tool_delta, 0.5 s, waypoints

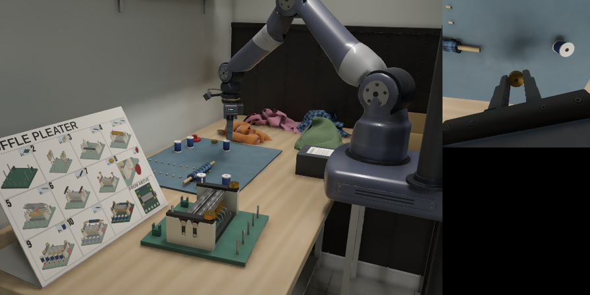R 38 409 1416, 0 100 0, 0 0 100, 25. Base. Camera 510, 1 31 95, 100 -2 0

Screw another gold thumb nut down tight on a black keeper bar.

R532365488500500415475 B500500500
